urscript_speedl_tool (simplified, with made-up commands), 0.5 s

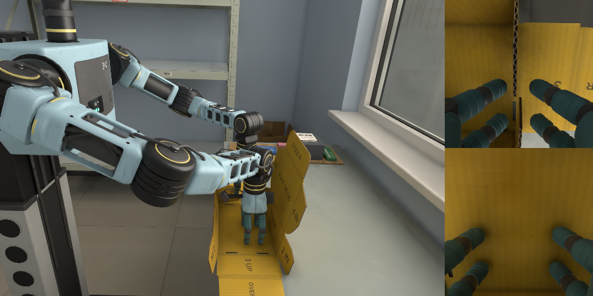R 101 533 684, 3 100 1, -2 -1 100, 59, tips 19 -38 131, 19 38 131, -19 38 131, -19 -38 131. L 80 488 839, -3 100 0, -1 0 100, 19, tips 19 17 131, 19 -18 131, -19 -18 131, -19 19 131. Base. Camera 1331, 1 38 92, 100 -3 0

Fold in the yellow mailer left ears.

right: speedl(in_tool([0.000, 0.000, 0.000, 0.00, 0.00, 0.00]), a=5)
right: rq_move(106)
right: set_thumb([0.000, 0.000, 0.000])
right: set_index([0.000, 0.003, 0.000])
right: set_middle([0.000, 0.000, 0.000])
right: set_ring([0.000, 0.000, 0.000])
left: speedl(in_tool([-0.002, -0.002, 0.038, -0.01, 0.03, 0.01]), a=5)
left: rq_move(248)
left: set_thumb([0.000, -0.016, 0.000])
left: set_index([0.000, 0.011, 0.000])
left: set_middle([0.000, 0.014, 0.000])
left: set_ring([0.000, -0.011, 0.000])
set_base([0.000, 0.000, 0.000])
